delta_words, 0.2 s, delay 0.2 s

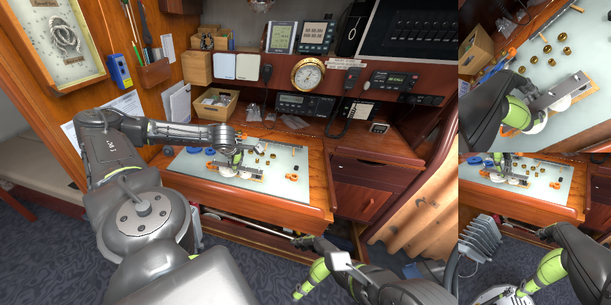R 155 467 165, -51 86 5, 29 12 95, 96, tips 15 -12 123, 21 106 124, 4 106 125, -13 107 122, -28 104 102. L 28 485 521, -1 100 0, -30 0 -95, 21, tips 16 -28 124, 24 -64 125, 7 -64 125, -10 -43 56, -22 -42 51. Base. Head 59 38. Camera 530, 0 62 78, 100 0 0

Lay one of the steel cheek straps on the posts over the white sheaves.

R right 0 L down 3 tipaway 0 close 15t500496499i500503500m500503499r500500500l501501500 B500500500
